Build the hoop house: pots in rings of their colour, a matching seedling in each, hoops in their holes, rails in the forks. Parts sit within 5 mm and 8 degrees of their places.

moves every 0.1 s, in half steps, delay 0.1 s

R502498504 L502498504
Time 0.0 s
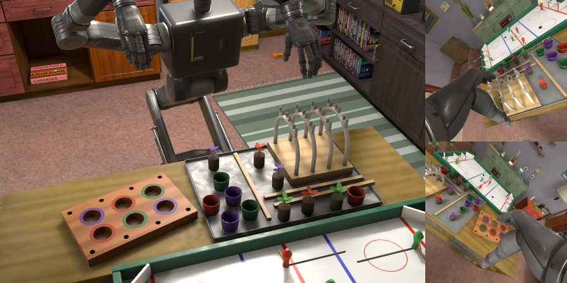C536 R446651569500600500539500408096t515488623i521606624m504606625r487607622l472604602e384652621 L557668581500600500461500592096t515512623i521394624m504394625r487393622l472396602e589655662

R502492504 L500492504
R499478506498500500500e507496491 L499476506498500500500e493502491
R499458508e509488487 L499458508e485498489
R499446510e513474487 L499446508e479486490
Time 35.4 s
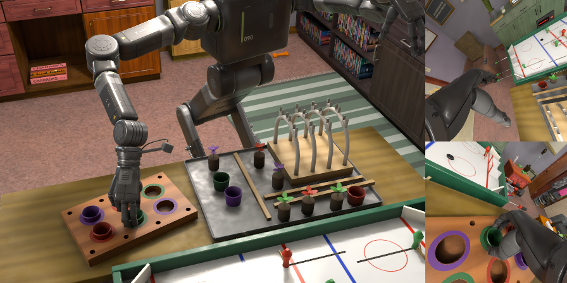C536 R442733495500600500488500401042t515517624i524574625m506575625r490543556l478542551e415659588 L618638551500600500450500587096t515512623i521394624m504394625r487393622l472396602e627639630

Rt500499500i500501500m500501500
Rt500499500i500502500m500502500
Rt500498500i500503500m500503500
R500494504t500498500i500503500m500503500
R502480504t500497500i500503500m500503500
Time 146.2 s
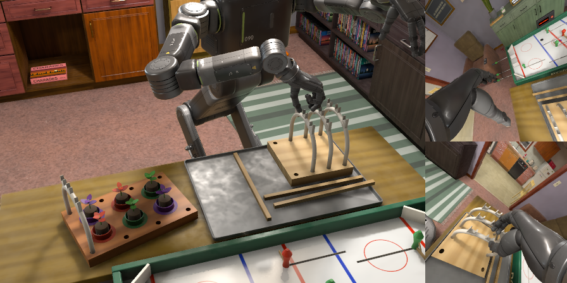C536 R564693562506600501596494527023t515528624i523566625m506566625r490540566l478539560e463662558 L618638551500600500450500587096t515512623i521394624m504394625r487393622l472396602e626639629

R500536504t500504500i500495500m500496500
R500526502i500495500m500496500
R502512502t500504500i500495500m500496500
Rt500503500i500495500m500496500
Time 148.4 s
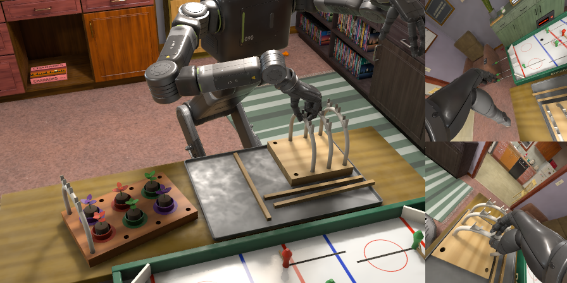C536 R564699562506600501596494527008t515533624i524556626m506557625r490541557l479540552e463666558 L618638551500600500450500587096t515512623i521394624m504394625r487393622l472396602e626639629

R494440499500502500500m500496499r500501499l500501499e500470496
R482432494500512500500
R461424482500524500500
R444428477500534500500
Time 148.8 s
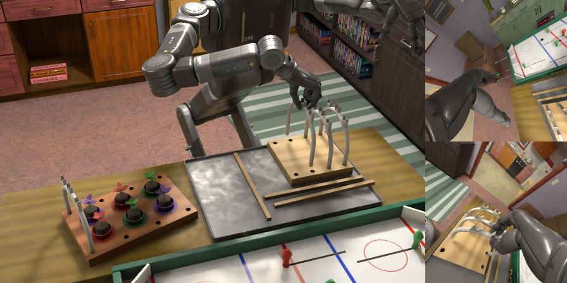C536 R561687561506600501597494522008t514534624i524556626m506557626r490542556l478541551e462660558 L618638551500600500450500587096t515512623i521394624m504394625r487393622l472396602e626639629

R434440474500538500500
R434448472500538500500
R436454470500538500500
R436458470500540500500
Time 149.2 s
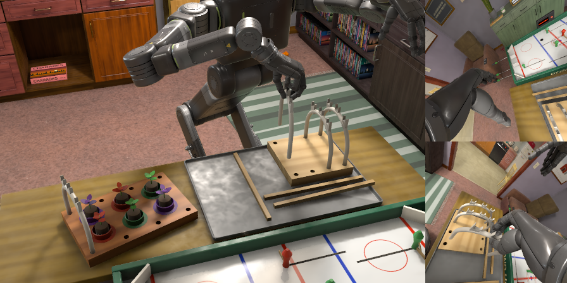C536 R548675555506600500600494495008t514534624i524556626m506557626r490542556l478541551e449655562 L618638551500600500450500587096t515512623i521394624m504394625r487393622l472396602e626639629

R436464472500540502500
R436464472500538502500e449482528
R434466472500538500500e453480530
R436470472500540500500
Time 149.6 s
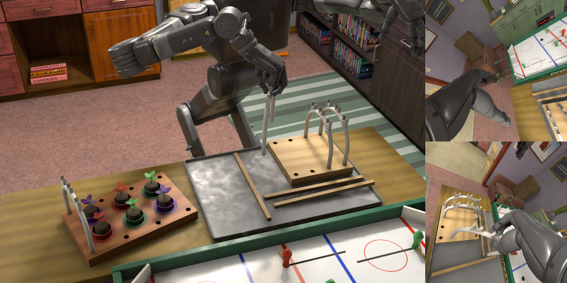C536 R534668548506600498594494468008t514534624i524556626m506557626r490542556l478541551e439651567 L618638551500600501450500587096t515512623i521394624m504394625r487393622l472396602e626639629

R436472472500540502500t503512496i498492497m500495497r500501499
R436474470500540502500
R436478472500538500500
R434480472500540500500
